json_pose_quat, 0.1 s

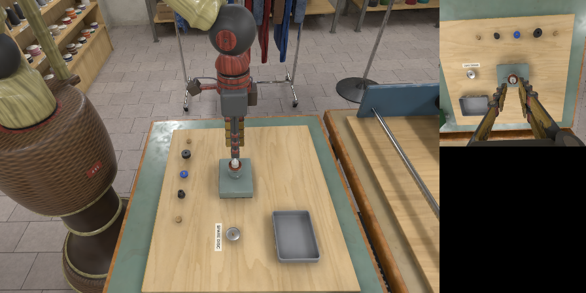R 669 98 152, 0 0 -100, -42 91 0, 28. Camera 864 -332 623, -34 62 -71, 90 43 -6
{"arm": {"position": [0.669, 0.098, 0.152], "rotation": [0.000, -0.214, 0.977, -0.001], "gripper": 0.028}}

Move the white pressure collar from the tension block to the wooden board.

{"arm": {"position": [0.668, 0.097, 0.131]}}
